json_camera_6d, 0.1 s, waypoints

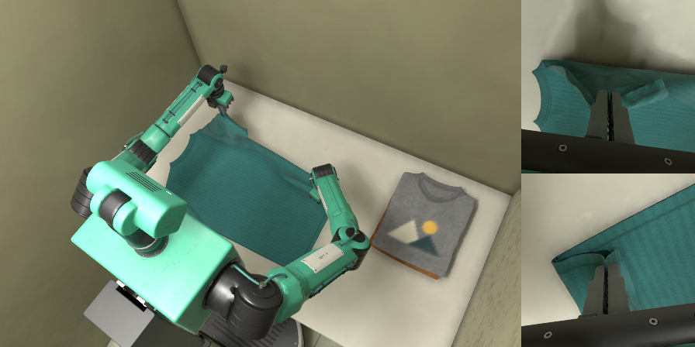R 245 94 1868, 14 42 90, -71 67 -20, 2. L -146 -246 1897, 14 42 89, 86 40 -32, 3. Base. Camera 1792, -13 -43 -89
{"right": {"position": [0.245, 0.094, 1.868], "rotation": [0.687, 0.611, -0.393, -0.713, 0.671, -0.204], "gripper": 0.002}, "left": {"position": [-0.146, -0.246, 1.897], "rotation": [0.494, -0.812, 0.310, 0.859, 0.400, -0.321], "gripper": 0.003}, "base": [0.000, 0.000, 0.000]}

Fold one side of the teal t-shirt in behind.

{"right": {"position": [0.249, 0.086, 1.865], "rotation": [0.692, 0.607, -0.390, -0.710, 0.671, -0.214], "gripper": 0.000}, "left": {"position": [-0.143, -0.252, 1.900], "rotation": [0.504, -0.809, 0.304, 0.854, 0.414, -0.314], "gripper": 0.000}, "base": [0.000, 0.000, 0.000]}
